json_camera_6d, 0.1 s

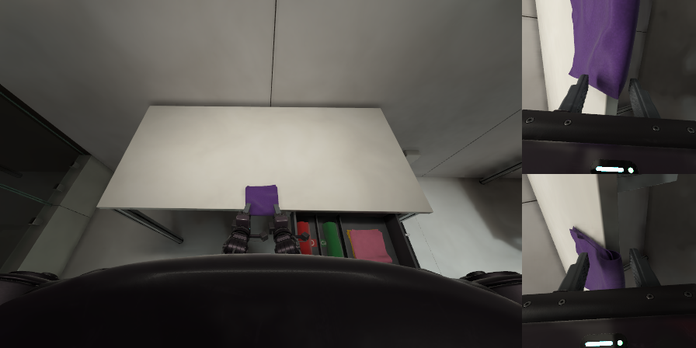R 65 168 787, -10 -43 90, -1 90 44, 53. L -55 165 788, 13 -43 89, -1 90 43, 53. Base. Head 0 58. Camera 1641, 0 -53 -85
{"right": {"position": [0.065, 0.168, 0.787], "rotation": [0.994, -0.039, 0.097, -0.007, 0.900, 0.435], "gripper": 0.053}, "left": {"position": [-0.055, 0.165, 0.788], "rotation": [0.991, 0.063, -0.117, -0.006, 0.902, 0.431], "gripper": 0.053}, "base": [0.000, 0.000, 0.000], "head": [0.000, 1.013]}

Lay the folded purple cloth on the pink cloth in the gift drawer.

{"right": {"position": [0.065, 0.166, 0.789], "rotation": [0.994, -0.039, 0.097, -0.007, 0.900, 0.435], "gripper": 0.053}, "left": {"position": [-0.055, 0.162, 0.789], "rotation": [0.991, 0.063, -0.117, -0.007, 0.902, 0.431], "gripper": 0.053}, "base": [0.000, 0.000, 0.000], "head": [0.000, 1.012]}
